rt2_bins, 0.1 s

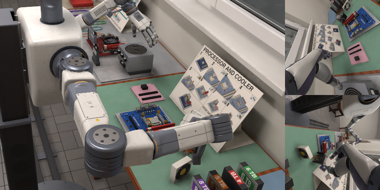R 417 -415 239, 56 32 -77, -50 87 0, 18, tips 15 24 124, 15 71 126, 7 43 75, -10 40 66, -21 39 59. L 519 270 243, 32 12 -94, -34 94 0, 96, tips 15 12 123, 21 -106 124, 4 -107 125, -12 -107 122, -27 -103 103. Camera -166 -1168 1008, 37 74 -56, 92 -39 8

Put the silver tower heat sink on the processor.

0 128 128 128 128 128 128 95 128 119 127 130 137 127 127 145 144 127 140 147 128 133 143 128 128 128 128 128 128 0 128 128 128 128 128 128 128 128 128 128 128 128 128 128 128
